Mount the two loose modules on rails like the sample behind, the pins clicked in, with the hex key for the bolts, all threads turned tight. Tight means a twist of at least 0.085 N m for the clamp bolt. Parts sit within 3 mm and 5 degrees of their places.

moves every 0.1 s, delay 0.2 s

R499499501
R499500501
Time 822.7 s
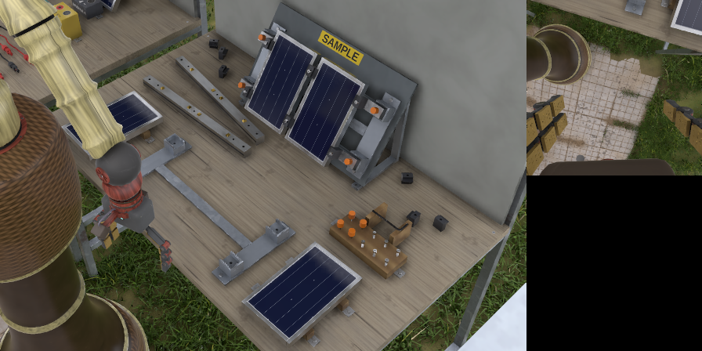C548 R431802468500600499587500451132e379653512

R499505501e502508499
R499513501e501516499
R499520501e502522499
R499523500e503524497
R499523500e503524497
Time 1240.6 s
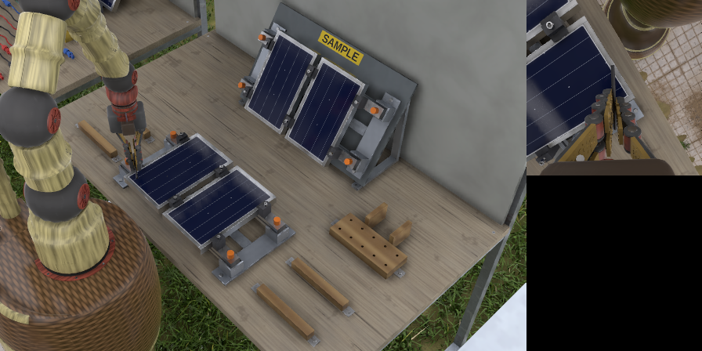C548 R412838575501600494404500471004e398680524

R511499514501442500500
R507499515501442500500
R503498516501442500500
R499498516501442500500
R496498516500442500500
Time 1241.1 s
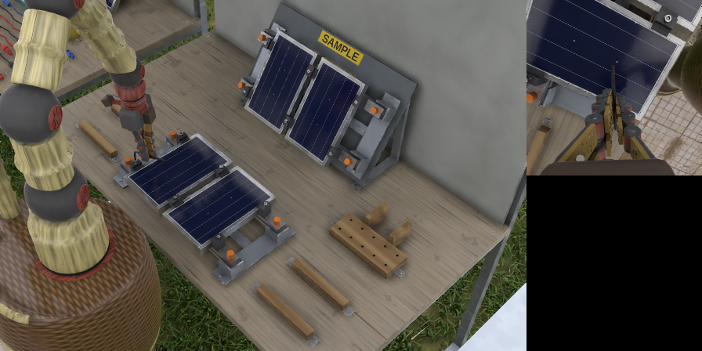C548 R418837581505600498467500405004e400681527

R493498515501443500500
R489498513501444500500
R486499509501444500500
R484498507500444501500
R484498503500445501500
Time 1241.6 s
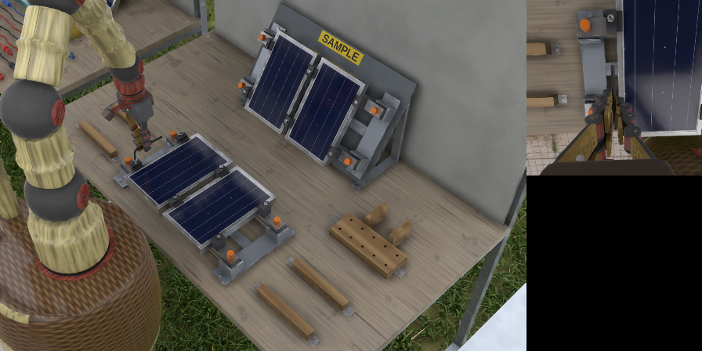C548 R416837590504600504568500427004e400681531

R483498500501445501500
R483498496501444500500
R483498492501442500500
R485499488500441501500
R487499485500442501500
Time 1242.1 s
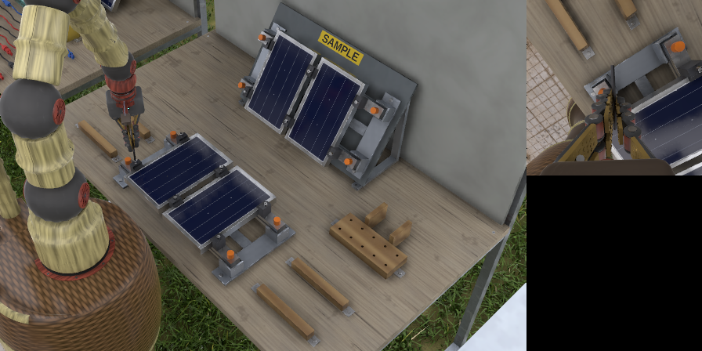C548 R407837593498600506595500532004e397681531

R490498484500442500500
R494498482501441500500
R498499480500442500500
R502500480500443500500
R504500484500451500500
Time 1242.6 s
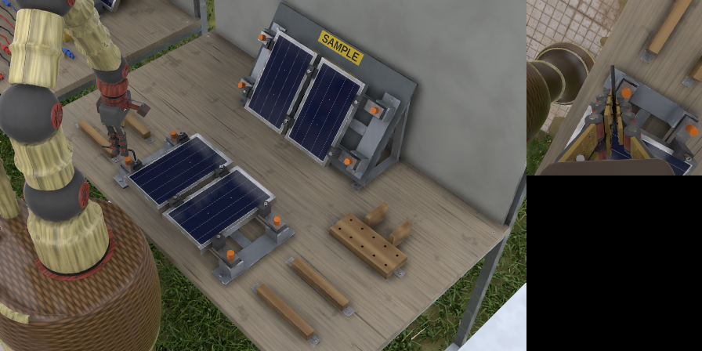C548 R400837585494600501515500599004e396681527

R504500489500464500500
R503501494500481500500
R501501497500495500500
R499501499500503500500
R499502500500505500500
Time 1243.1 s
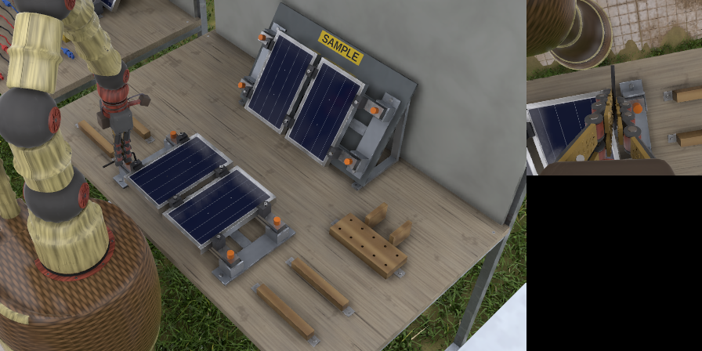C548 R402838579495600497444500583004e396681525

hold
hold
R499499499
R500497499
R501497497500492501500
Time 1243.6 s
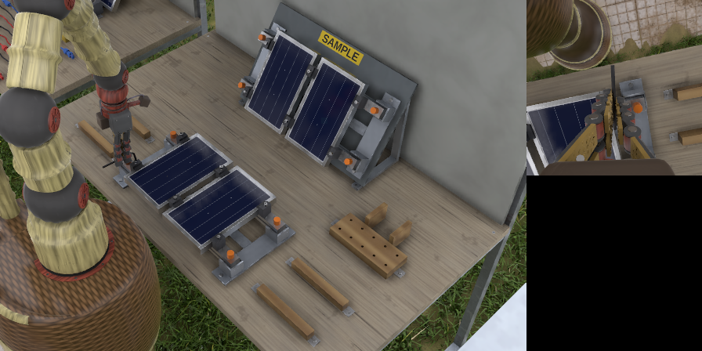C548 R402838579496600497446500584004e396681526

R502497494500485500500
R502499495500490500500
R500500498500499500500
R499502500500503500500
R499502500500503500500
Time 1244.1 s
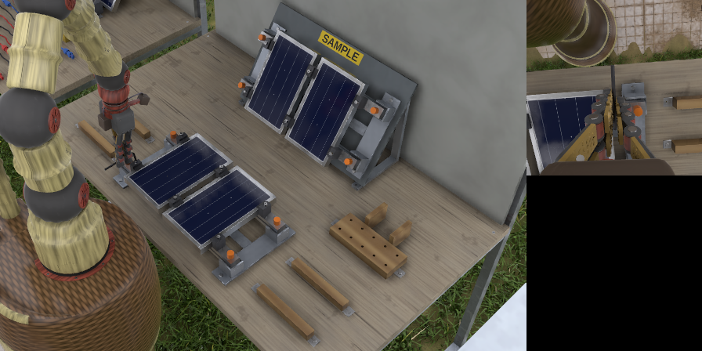C548 R402838578495600496435500576004e396681525

R499502499500502500500
R500502499
hold
hold
R500499499
R500497499500502501500
